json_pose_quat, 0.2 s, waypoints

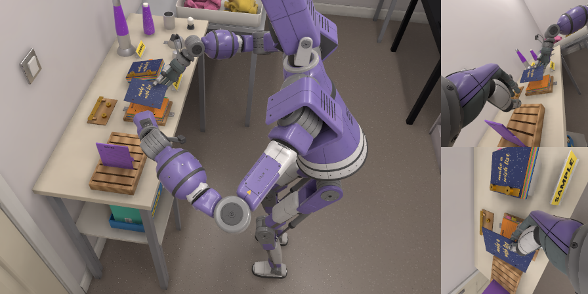R 591 -191 968, 53 83 -18, 27 -37 -89, 0, tips 16 40 124, 21 54 125, 4 51 125, -12 48 122. L 518 128 1056, 24 -39 -89, -47 75 -46, 13, tips 15 -33 124, 24 -61 125, 7 -61 125, -10 -40 66. Base. Camera 162 955 2012, 9 -64 -77, -99 -15 2
{"right": {"position": [0.591, -0.191, 0.968], "rotation": [0.559, -0.768, 0.046, -0.310], "gripper": 0.000, "thumb": [0.016, 0.040, 0.124], "index": [0.021, 0.054, 0.125], "middle": [0.004, 0.051, 0.125], "ring": [-0.012, 0.048, 0.122]}, "left": {"position": [0.518, 0.128, 1.056], "rotation": [0.065, -0.269, 0.934, -0.226], "gripper": 0.013, "thumb": [0.015, -0.033, 0.124], "index": [0.024, -0.061, 0.125], "middle": [0.007, -0.061, 0.125], "ring": [-0.010, -0.040, 0.066]}, "base": [0.000, 0.000, 0.000]}

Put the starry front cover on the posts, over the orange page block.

{"right": {"position": [0.595, -0.195, 0.951], "rotation": [0.596, -0.754, 0.079, -0.265], "thumb": [0.016, 0.053, 0.119], "index": [0.021, 0.045, 0.122], "middle": [0.004, 0.049, 0.124], "ring": [-0.012, 0.046, 0.121]}, "left": {"rotation": [0.064, -0.269, 0.934, -0.224], "middle": [0.006, -0.060, 0.125], "ring": [-0.010, -0.040, 0.065]}}
